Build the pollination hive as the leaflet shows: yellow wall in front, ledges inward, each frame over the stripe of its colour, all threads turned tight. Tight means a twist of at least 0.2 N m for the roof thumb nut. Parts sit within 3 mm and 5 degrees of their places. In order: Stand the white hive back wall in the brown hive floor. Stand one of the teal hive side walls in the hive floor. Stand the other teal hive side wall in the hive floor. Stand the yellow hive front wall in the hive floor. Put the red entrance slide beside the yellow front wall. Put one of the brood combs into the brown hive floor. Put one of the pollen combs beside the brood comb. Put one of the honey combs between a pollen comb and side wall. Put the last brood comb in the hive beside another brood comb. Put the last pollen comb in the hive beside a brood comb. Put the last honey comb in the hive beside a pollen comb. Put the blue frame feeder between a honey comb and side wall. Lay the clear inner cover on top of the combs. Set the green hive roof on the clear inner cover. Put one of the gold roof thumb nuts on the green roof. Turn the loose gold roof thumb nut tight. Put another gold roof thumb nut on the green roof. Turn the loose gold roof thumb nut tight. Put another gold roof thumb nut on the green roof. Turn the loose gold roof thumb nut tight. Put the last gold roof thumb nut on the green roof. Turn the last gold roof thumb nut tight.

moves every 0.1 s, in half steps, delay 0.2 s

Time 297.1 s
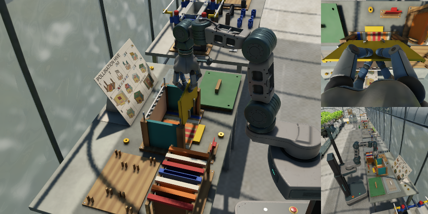C539 R519703530501600499410500456018t500481655i519500656m500518656r482500657e580634493

R502596499502500499500
R504588500
R503576501t500519490i465499475m500466475r534499475
R503554501t500508496i484499491m500484491r516499491
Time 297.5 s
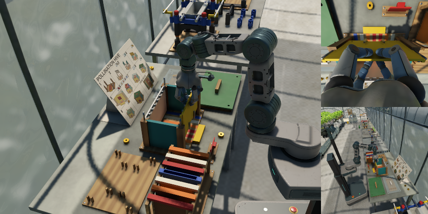C539 R520722530500600500410500456018t500481655i519500656m500518656r483500656e578634494

R503532501t500499500i501500500m500501500r499500500
R502516499t500497500i503500500m500503500r497500500
Rt500496500i504500500m500504500r496500500
Rt500492501i508500500m500509500r491500500
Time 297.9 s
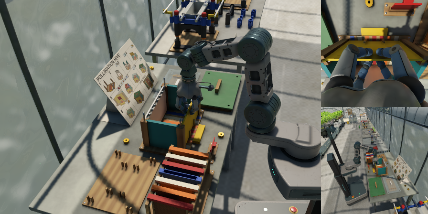C539 R520731530500600500410500456022t500479656i521500657m500520657r480500657e575635496

Rt500490501i509500500m500510500r490500500
Rt500494501i507500500
R500498500t500499500i503500500m500503500r497500500
R500488500t500501500
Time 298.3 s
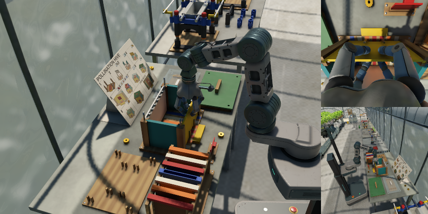C539 R520731530500600500410501456041t500469657i529500657m500530657r471500657e575635496

R500472500
R500446500t500500501m500499501
R502426499
R507414491500494500500
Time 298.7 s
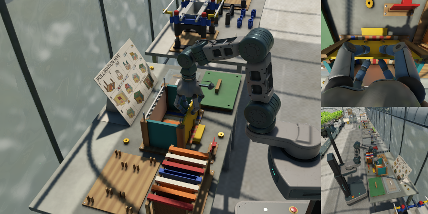C539 R520725530500600500410500456041t500470657i530500657m500530657r470500657e577634494

R515410479498488501500
R527418461498478501500
R538434446500468500500
R542466440499464498500
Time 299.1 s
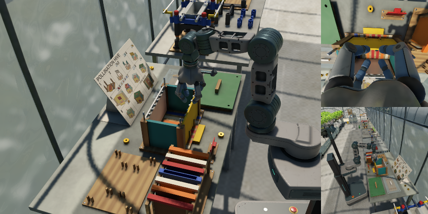C539 R523707526499600500414499448040t500470658i530500657m500529658r470500657e585633489

R540498440499466498500
R528522458499476498500
R516528476499486498500
R507522491
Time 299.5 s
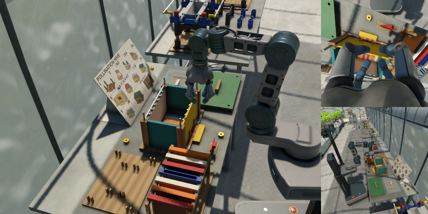C539 R531704514499600500428500430040t500470658i530500657m500529658r470500657e596634483

hold
hold
hold
hold
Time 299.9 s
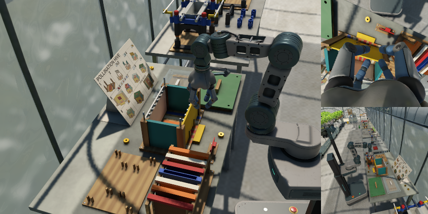C539 R532707513500600500430500428040t500470658i530500657m500529658r470500657e597634482

Rt500494502i509500503m500506502r491500503
Rt500475505i527500506m500525505r466500507
Rt500457504i570500496m500547504r437500500
Rt500447498i580500483m500552499r417500480
Ri567500476m500544495
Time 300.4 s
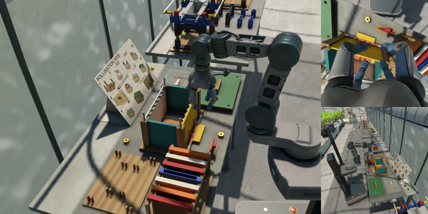C539 R532707513500600500430500428084t500447663i556500663m500550663r442500664e597634482

Rt500477495
Rr485500488
Ri506500495m500504498
hold
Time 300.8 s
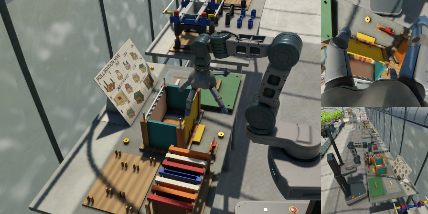C539 R532707513500600500430500428160t500407658i621500641m500592658r379500641e597634482

Re504500509
Rr499500499e512500525
Re516500539
Re518500544
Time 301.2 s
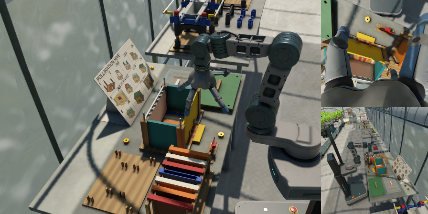C539 R532707513500600500430500428160t500406658i624500638m500593657r377500639e598634485

Re516498543
Re514498544
Re511498543
Re510498541
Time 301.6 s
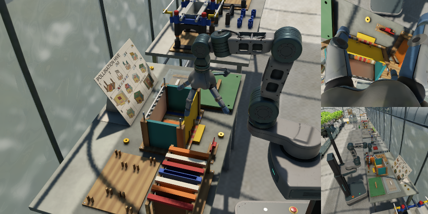C539 R532707513500600500430501428160t500406658i624500638m500593657r376500638e601634494

Re508498540
Re507498538
Re506498536
Re505498533
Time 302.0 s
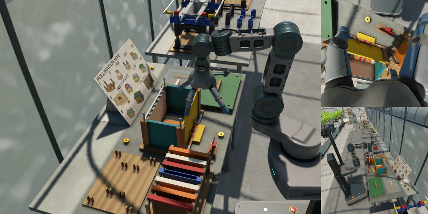C539 R532707513500600500430501429160t500406658i624500638m500593657r376500638e603633502

Re504500531
Re503500529
Re502500525
Re502502521
